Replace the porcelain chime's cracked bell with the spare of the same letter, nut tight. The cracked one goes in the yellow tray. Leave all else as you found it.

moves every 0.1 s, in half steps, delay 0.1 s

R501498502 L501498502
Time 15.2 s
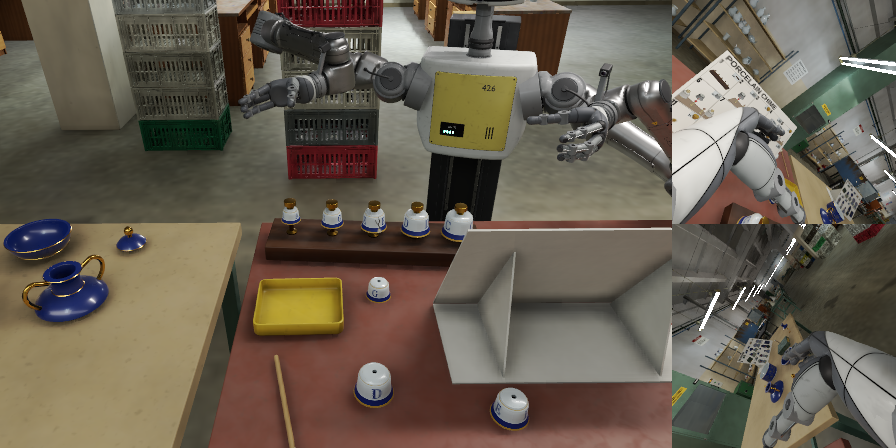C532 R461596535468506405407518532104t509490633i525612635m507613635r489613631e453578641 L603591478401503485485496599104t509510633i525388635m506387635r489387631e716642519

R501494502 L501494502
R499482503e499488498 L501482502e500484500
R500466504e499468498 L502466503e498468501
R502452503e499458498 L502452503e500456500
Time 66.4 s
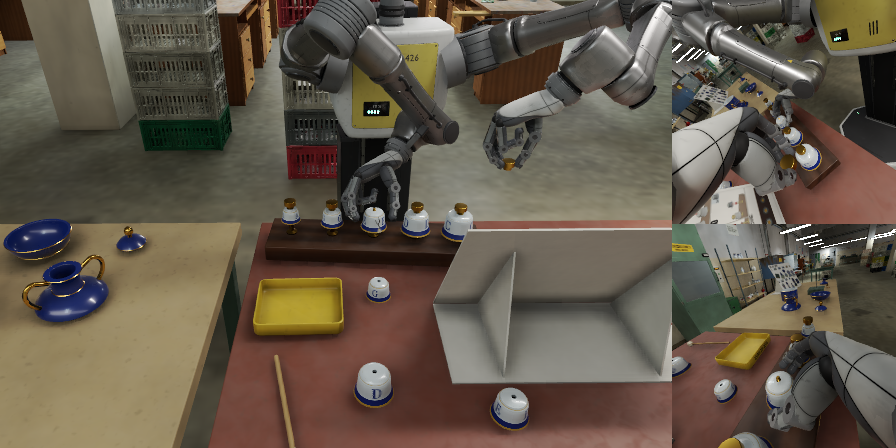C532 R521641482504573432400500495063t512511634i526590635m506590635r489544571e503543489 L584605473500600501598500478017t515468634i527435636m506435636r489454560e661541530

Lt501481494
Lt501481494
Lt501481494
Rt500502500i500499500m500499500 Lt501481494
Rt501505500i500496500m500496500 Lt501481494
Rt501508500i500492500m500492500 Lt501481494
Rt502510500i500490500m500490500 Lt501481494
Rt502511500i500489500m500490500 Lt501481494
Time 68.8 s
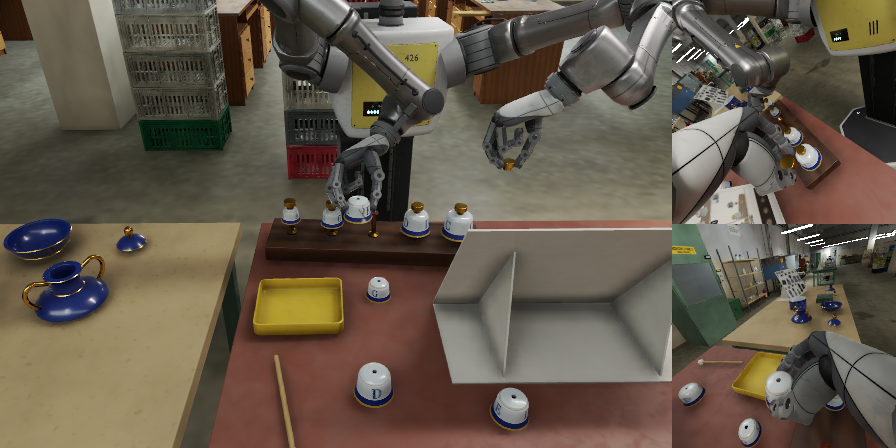C532 R508625459504574432400500494038t514523634i525576636m507578635r489546561e475530493 L584605473500600501598500478017t515468634i527435636m506435636r489454560e661541530

R432538424t501517496 Lt501481494
R429536423t501517496 Lt501481494
R430530420t501517496 Lt501481494
R436524419t501517496e462526494 Lt501481494m500505498
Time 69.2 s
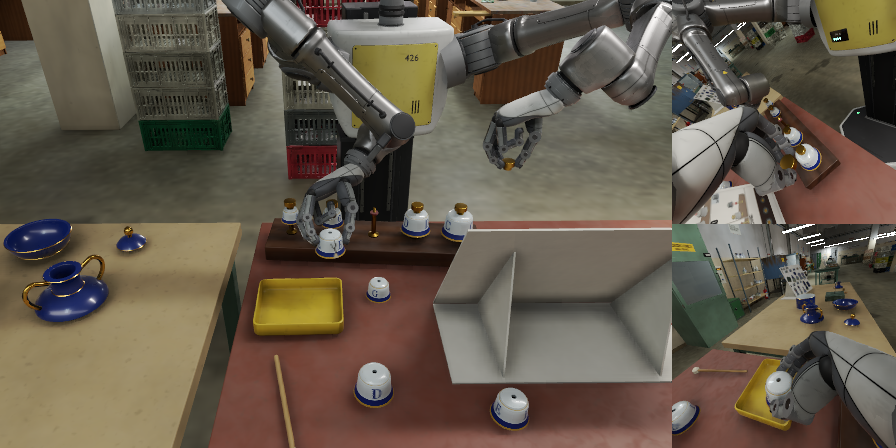C532 R494633442504573432400500495038t514523634i525576636m507578635r489546560e463536491 L584605473500600501598500478017t515468634i527435636m506435636r489454560e661541530

R449530428t501517496e478530490 Lt501481494i496515494
R463542445t501517496 Lt501481494
R477548469t501517496 Lt501481494
R491548489t502517496 Lt501481494
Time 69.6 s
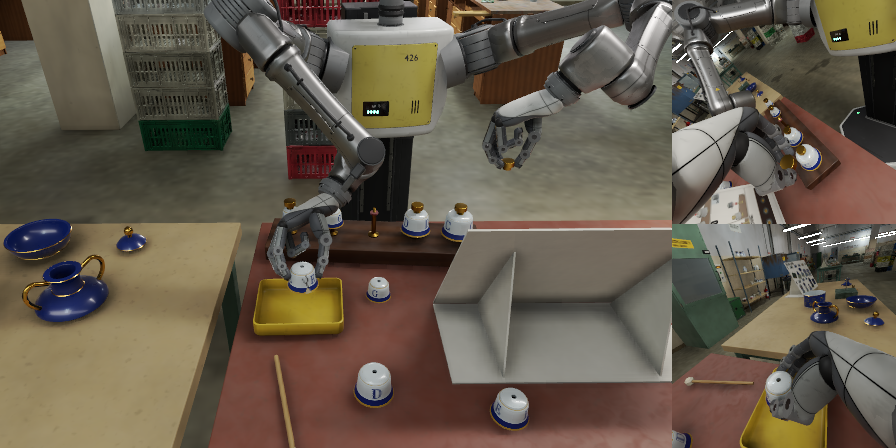C532 R484641427504573432400500495038t514523634i525576636m507578635r489546560e460543488 L584605473500600501598500478017t515469634i525435636m506435636r489454560e661541530

R498534501t502517496 Lt501481494
R499512503t502517496 Lt501481494
Rt502517496 Lt501481494
Rt502517496 Lt501481494
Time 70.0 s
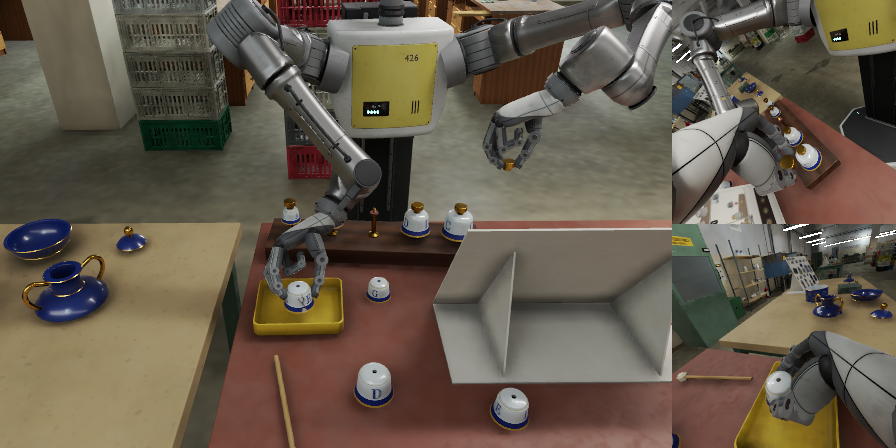C532 R484646426504573432400500494038t514523634i525576636m507578635r489546560e460546487 L584605473500600501598500478017t515469634i525435636m506435636r489454560e661541530

Rt502517497 Lt501481494
Rt502517497m499492498 Lt501481494
Rt502517497 Lt500481494
R501498502t502517496 Lt500481494
Rt502517496 Lt500481494
Rt502517496 Lt500481494
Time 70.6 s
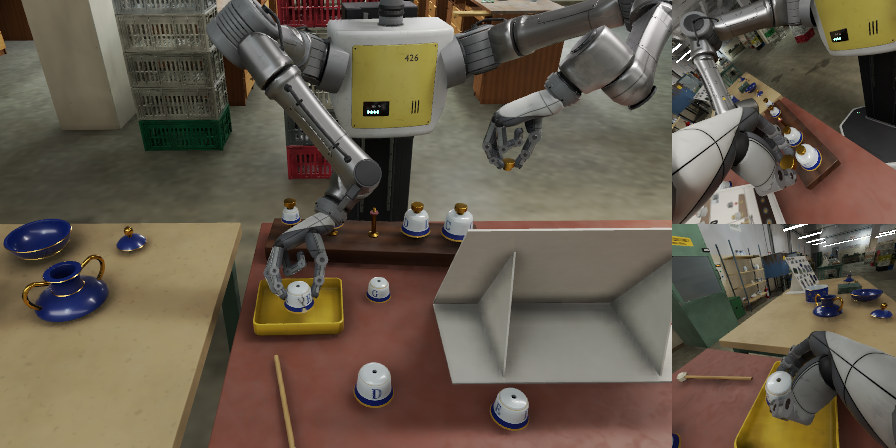C532 R484646426504573432400500494038t514523634i525577636m506578635r489546560e461546487 L584605473500600501598500478017t515469634i525435636m506435636r489454560e661541530

Rt501517496 Lt500481494
Rt501517496 Lt500481494
R499504503t501517496 Lt500481494
R499522503504500502500t501517496 Lt500481494
R499536503506500503500t501517496 Lt500481494i498514495
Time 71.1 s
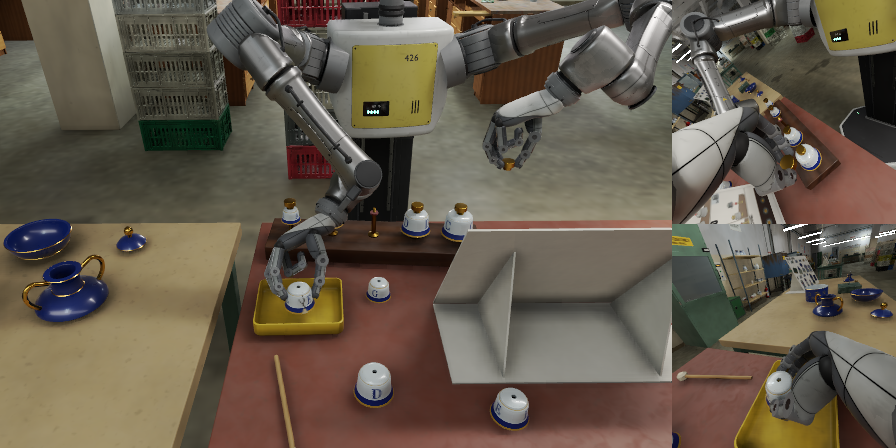C532 R484649426503574433400499494038t514523634i525577636m506578636r489546560e461548486 L584605473500600501598500478017t515469634i525435636m506435636r489454560e661541530

R498536501t501517496 Lt500481494
R498526501t501517496 Lt500481494
R498512504t501517496 Lt500481494
Rt501517496 Lt500481494
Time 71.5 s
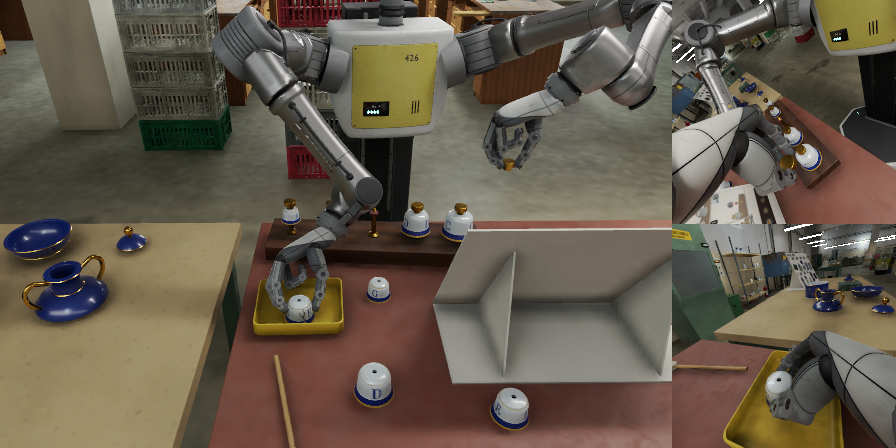C532 R484655426503575434400499494038t514523634i525577636m506578636r489546560e463552484 L584605473500600501598500478017t515469634i526435636m506435636r489454560e661541530

Rt501517496 Lt500481494
R499498503t501517497 Lt500481494
Rt501511498i500494499m500494499 Lt500481494
Rt500503500i500499500m500499500 Lt500481494
Rt500499500i500501500m500501500 Lt500481494
Lt500481494
Ri500501500m500501500 Lt500481494
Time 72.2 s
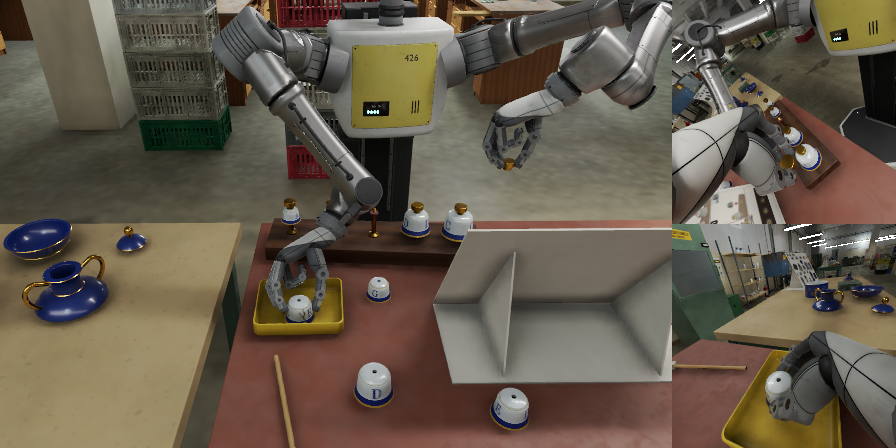C532 R484655427503575434400499494042t514521634i526578636m506580636r489546560e462552484 L584605473500600501598500478017t515469634i526435636m506435636r489454560e661541530

Rt500499500i500501500 Lt500481494
R499490503t499497500i500504500m500504500 Lt500481494
R499466510t499492500i500508500m500507500r500498504 Lt500481494
R498442517500496500500t499492500i500509500m500508500r500497507 Lt500481494
R501428518499486498500t499496500r500497507e478442527 Lt500481494
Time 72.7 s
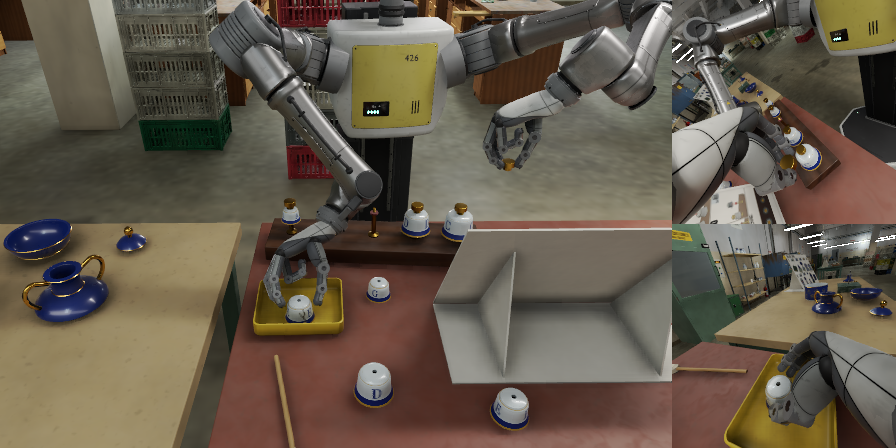C532 R484648428504575434400499493056t513514634i526586636m506587636r489544564e460547486 L584605473500600501598500478017t515469634i526435636m506435636r489454560e661541530

R506432510499478498500r500500506 Lt500481494
R514452496498470497500r500500504e463470524 Lt499481494
R520472483498464497500e447498517 Lt499481494
R522484478498462497500e454506513 Lt499481494
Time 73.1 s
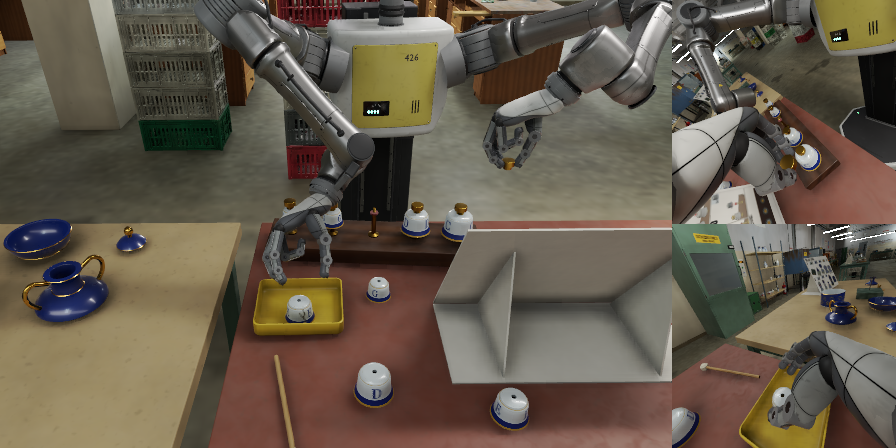C532 R488638428519574436404500472059t512513634i526589636m506589636r489543570e452539492 L584605473500600501598500478017t515469634i526435636m506435636r489454560e661541530

R523490475498462497500r500500501 Lt499481494
R524494474498462497500 Lt499481494
R524494474495462496500 Lt499481494
R526496473495462496500 Lt499481494
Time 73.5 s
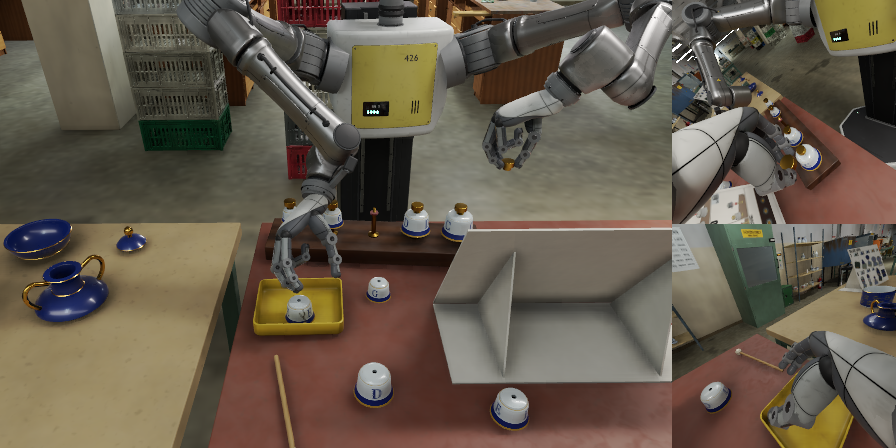C532 R494636422538573443416502446059t512513634i526589636m506589636r489543571e445539495 L584605473500600501598500478017t515469634i526435636m506435636r489454560e661541530

R524496474498462497500 Lt499481494i497515495
R523494472498462497500 Lt499481494
R525490471497462495500e473518504 Lt499481494i497515494
R526488473497462495500e470524504 Lt499481494
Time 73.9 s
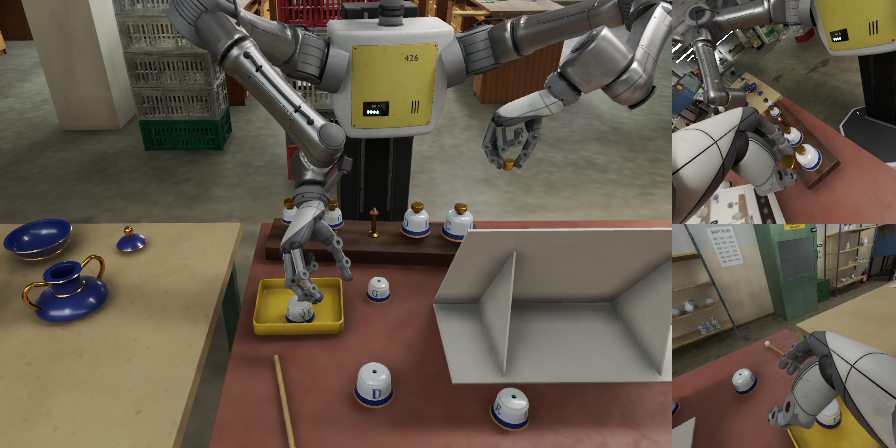C532 R500635416554571455434502425059t512513634i526589636m506589636r489543571e440541496 L584605473500600501598500478017t515469634i526435636m506435636r489454560e661541530

R524488474497462495500e471526503 Lt499481494
R523488472497462495500e480528498 Lt499480494
R526486473498462497500e490524494 Lt499480494
R526484473498462497500 Lt499480494
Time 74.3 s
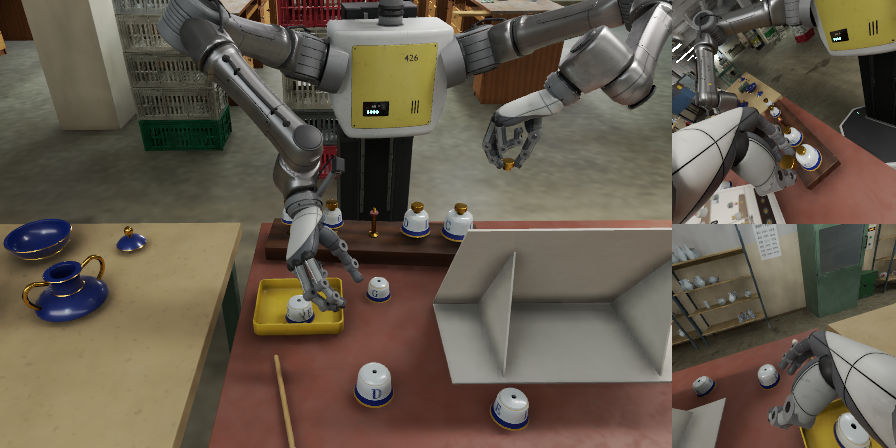C532 R507633411566569471458503409059t512513634i526589636m506589636r489543571e436545497 L584605473500600501598500478017t515469634i526435636m506435636r489454560e661541530

R526484473497462495500 Lt499481494
R528484472497462495500 Lt499481494
R528482472497462495500 Lt499480494
R529482474497464495500 Lt499480494
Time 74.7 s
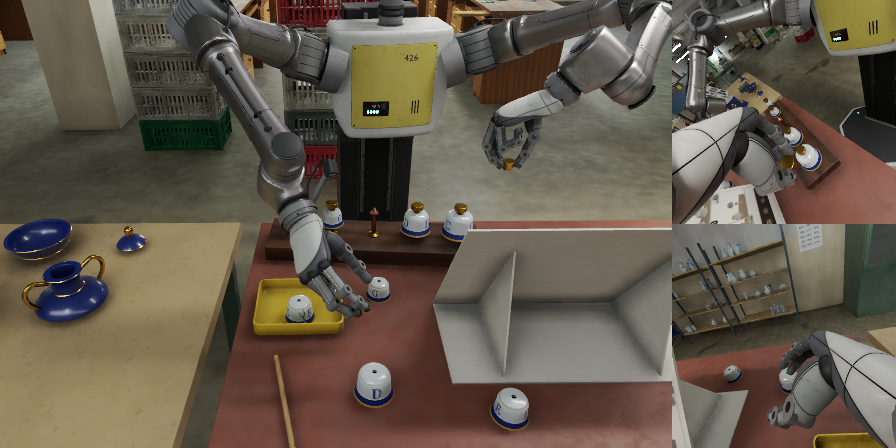C532 R513629405574566490485502401059t512513634i526589636m506589636r489543571e444543493 L584605473500600501598500478017t515469634i526436636m506435636r489454560e661541530

R527484475496466498500 Lt499480494
R525486479496470498500 Lt499480494
R524486481498474497500 Lt499480493
R524484481499482498500 Lt499480493
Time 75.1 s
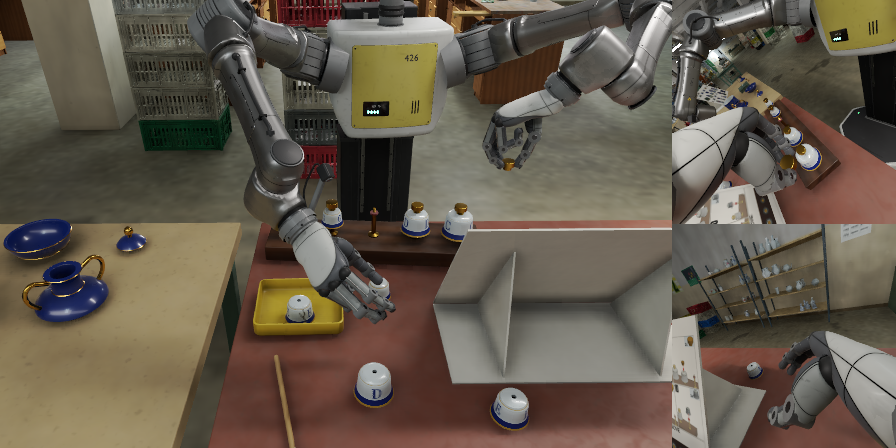C532 R519626400576565507509500400059t512513634i526589636m506589636r489543571e454546489 L584605473500600501598500478017t515469634i526435636m506435636r489454560e661541530

R522486482499488498500 Lt499480494
R514490492 Lt499481494
Lt499481494
Lt499480494
